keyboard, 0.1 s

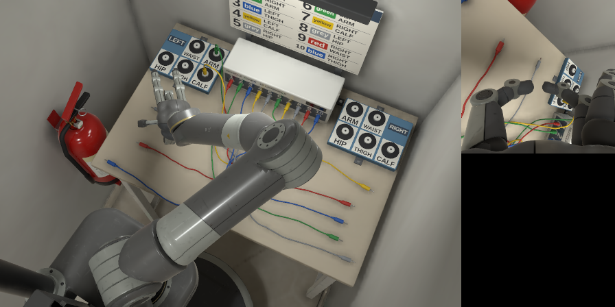R -233 1352 648, -34 79 50, 2 -53 85, 15, tips 0 -20 158, 30 121 160, 0 18 160, -30 125 157. Base. Camera 1470, -3 93 36, 100 3 0

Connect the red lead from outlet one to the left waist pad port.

> a7 f6 s12 k3 e3 j5 x1
